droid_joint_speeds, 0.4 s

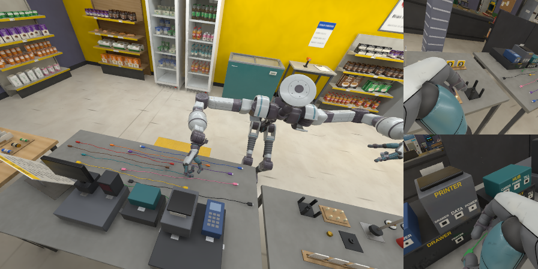R joints 90 90 -58 103 69 -33 85, 774 -582 149, 50 52 -70, 72 -70 0, 15, tips 24 33 133, 26 83 135, 9 55 93. L joints 119 112 -66 106 149 -78 1, 437 527 344, -20 -74 -64, -97 25 2, 85, tips 21 14 152, 22 -129 153, 8 -54 93. Torso joints 290. Base. Camera 1333 -504 1013, -74 -9 -67, -20 98 9

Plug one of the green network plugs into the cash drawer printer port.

[-0.08, -0.25, 0.01, -0.02, -0.87, -0.34, 0.96, 0.88, 0.000, 0.000, 0.000, 0.000, 0.000, 0.000, 0.000, 0.000, 0.000, 0.00, 0.00, 0.00, 0.00, 0.00, 0.00, 0.00, 0.28, 0.000, 0.000, 0.000, 0.000, 0.000, 0.000, 0.000, 0.000, 0.000, 0.000, 0.000, 0.000, 0.000]
